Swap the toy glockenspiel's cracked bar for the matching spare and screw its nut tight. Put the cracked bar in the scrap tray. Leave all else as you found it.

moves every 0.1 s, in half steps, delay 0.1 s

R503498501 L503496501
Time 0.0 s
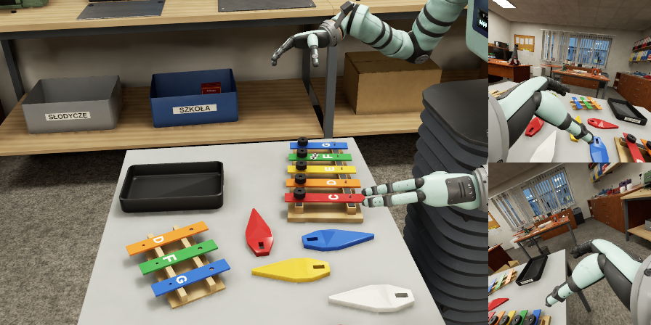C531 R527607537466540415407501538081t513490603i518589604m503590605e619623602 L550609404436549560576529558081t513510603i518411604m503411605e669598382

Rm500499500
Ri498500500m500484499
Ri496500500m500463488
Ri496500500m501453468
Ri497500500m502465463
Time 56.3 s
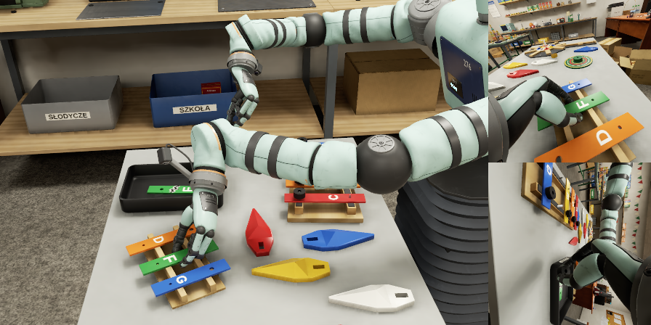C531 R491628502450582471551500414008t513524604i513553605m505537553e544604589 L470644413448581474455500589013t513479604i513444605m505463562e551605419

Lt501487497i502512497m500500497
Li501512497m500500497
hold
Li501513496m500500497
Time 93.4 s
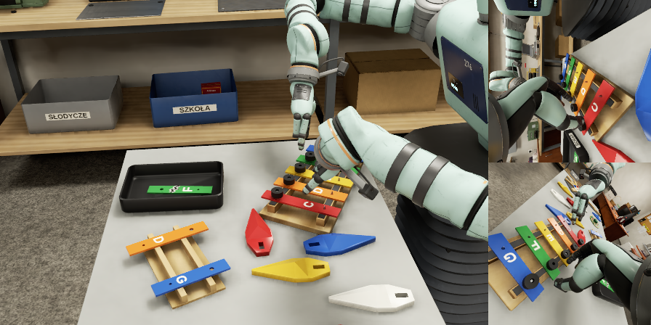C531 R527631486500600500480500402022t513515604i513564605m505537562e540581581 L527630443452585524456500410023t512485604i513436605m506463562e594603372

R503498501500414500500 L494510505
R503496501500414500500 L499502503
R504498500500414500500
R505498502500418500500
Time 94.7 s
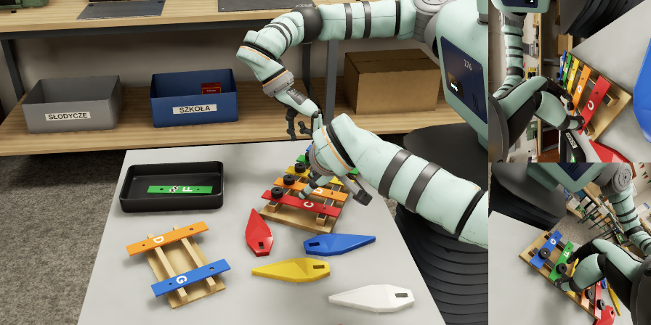C531 R528631486500600500584500446022t513515604i513564605m505537562e536592562 L525632444452585523457500410023t512485604i513436605m506463562e593605373

L489534505498508501500t500499500i500501500
L492536506
L495528504t500498500i500503500
L499516503t500492500i500508500
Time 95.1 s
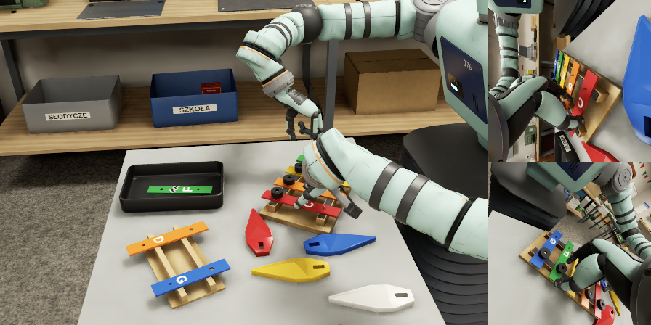C531 R528631486500600500584500446022t513515604i513564605m505537562e536592562 L523639444453585524453500411022t513484604i513437605m506463562e591609374

Lt500489500i500512500
Lt500498500i500503500
Lt501494498i501506498m500500499
Lt501487496i502513495m500500497
Lt502481494i503518493
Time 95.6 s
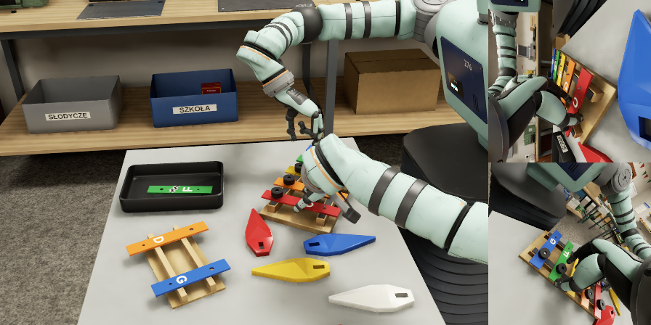C531 R528631486500600500584500446022t513515604i513564605m505537562e536592562 L523641444453585524454500411012t513479604i513445605m506463561e591610375

L505496502i503516494m500500497
L508496503500496500500t502480494i503518494m500500497
L509496505500494500500i503517494
L511494506500494500500m500500497
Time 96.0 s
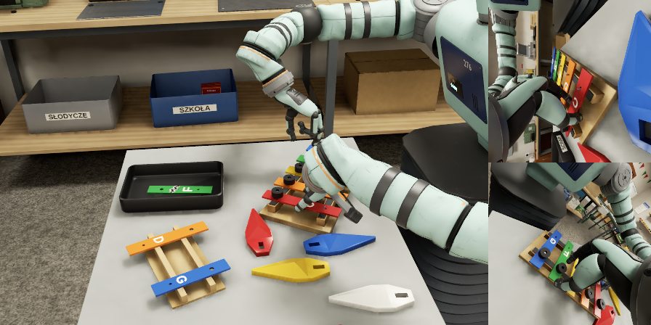C531 R528631486500600500584500446022t513515604i513564605m505537562e536592562 L523641444453585523455500411011t512478604i513447605m506463557e591610375

L514494507500492500500
L514496507501488502500
L517496508500486500500m500500498
L519494509500486500500
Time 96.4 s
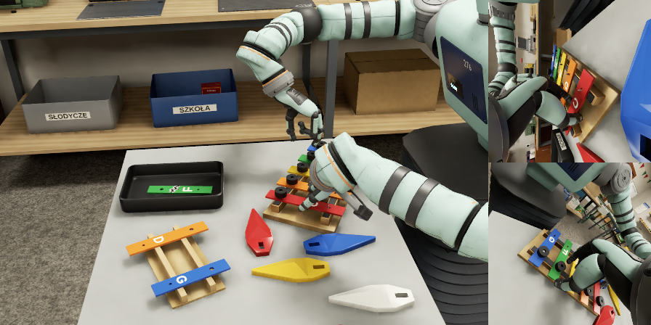C531 R528631486500600500584500446022t513515604i513564605m505537562e536592562 L526641445451585520462500407011t512479604i514447605m506463555e594610373

L519496509500484500500
L519496509500484500500
L522494510500484500500t504479493m500499499
L520492511500482500500
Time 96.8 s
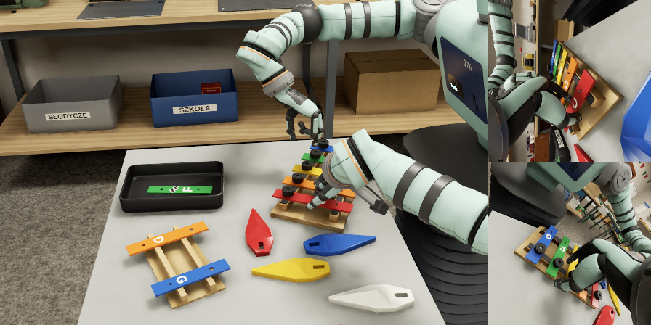C531 R528631486500600500584500446022t513515604i513564605m505537562e536592562 L529642446449585514472499404010t511478604i515447605m506463554e597608371

L518492510502484499500t506481494
L517494508502486499500
L517494508501488502500
L514492507501490502500
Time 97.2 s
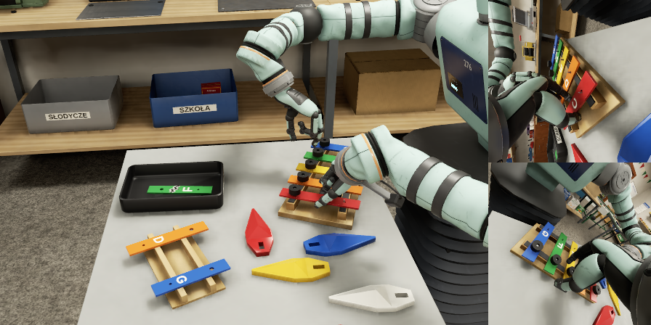C531 R528631486500600500584500446022t513515604i513564605m505537562e536592562 L532642447448585508485500401010t511477604i515447605m506462553e600606370

L511492506502492499500
L510494507500492500500t507481494
L509494505500494500500t504486495i500509497
L508494503500496500500t502491497i499505499
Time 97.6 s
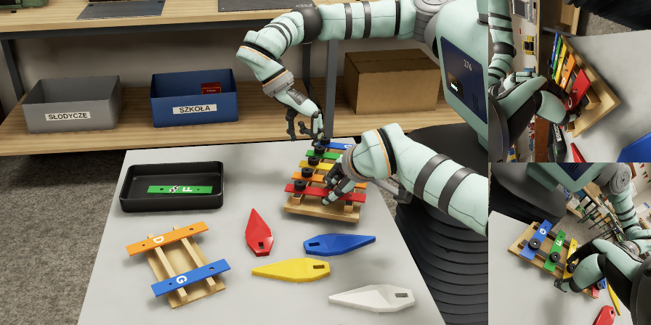C531 R528631486500600500584500446022t513515604i513564605m505537562e536592562 L534641448447584504491500400000t515471603i515454602m506462553e602605369

Lt502489496i500507498
Lt502487496i501510497
Lt503486495i502511496
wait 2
R513496505 L502500504
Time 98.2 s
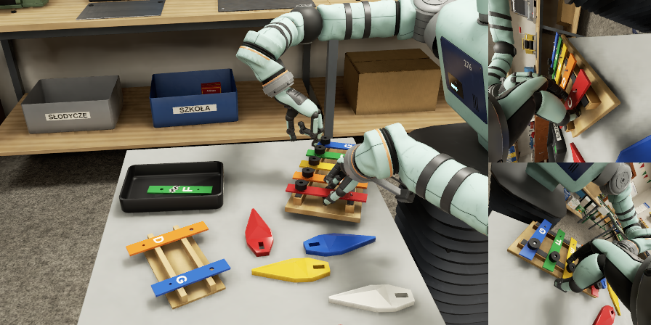C531 R528631486500600500584500446022t513515604i513564605m505537562e536592562 L535641448447585504492500400001t515471603i515453603m506462553e602604369

R525496506 L503506503
R532496507 L503506503
R534496506 L503504503
R531496506 L503500503
